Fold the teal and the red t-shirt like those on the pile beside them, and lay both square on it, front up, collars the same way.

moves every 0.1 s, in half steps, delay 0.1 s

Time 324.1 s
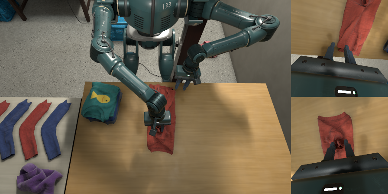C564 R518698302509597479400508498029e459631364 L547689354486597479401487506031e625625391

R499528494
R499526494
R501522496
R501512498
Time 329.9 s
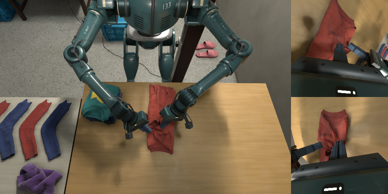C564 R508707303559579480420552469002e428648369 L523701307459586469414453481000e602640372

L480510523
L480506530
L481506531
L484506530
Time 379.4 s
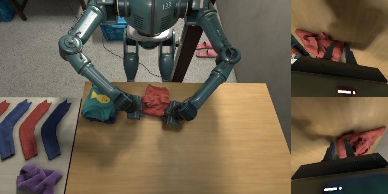C564 R501711330539591515508480598030e427635368 L528711326468591526478519404034e593648369

R502512501 L499512502
R502512501
L500510500
R502510501 L500508500
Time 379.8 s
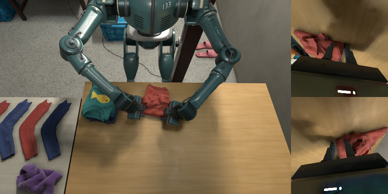C564 R501711330539591514508481598030e427635368 L528711326468591525478519404034e593648369

R502508501502498501496 L500508500502500501496
R501508503 L502506501
R501506503500500500492 L501506506501500498490
R501506506501500498492 L503506507501500498490
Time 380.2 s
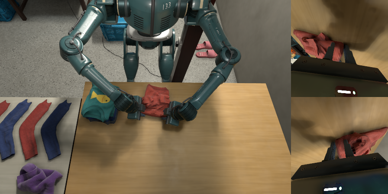C564 R501711330539591515508481598022e427635368 L528711326468591525478519404022e593648369

R501506506502500501492 L501504506500500500497
R499506504502500501500 L502504504
R501506503500500500496 L502504504500500500492
R501506503 L501504506
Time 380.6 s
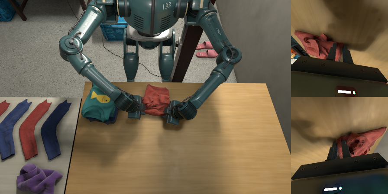C564 R501711331539591515508480598013e427635368 L528711327468591525478518404016e594648369

R499506504500500500496 L499504504501500498496
R499508504 L499506504
R499508504500500500495 L499506504500500500494
R501508506501500503495 L501504506500500500494
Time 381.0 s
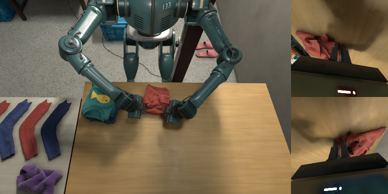C564 R501711331540591515508480598008e427635368 L528711328468591526478519404008e594648369

R501508506
R500508507 L502506504
L501506506
hold
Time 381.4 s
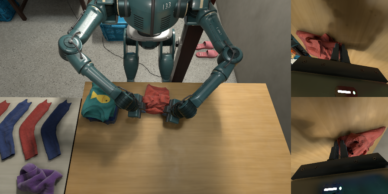C564 R502711332539591515508481598007e427635368 L528711329468591525478519404007e595648370

R498506503
hold
R499508502
hold
hold
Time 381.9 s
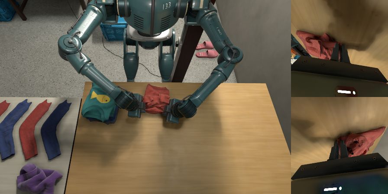C564 R501711332539591515508481598007e426634369 L528711329468591525478519404007e595648370

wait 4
R499498502500500500500 L502496501500498500500
R498488503 L503486502502494501500
R498482503500502500500 L503478499502492501500
R499476502 L502474501500492500500
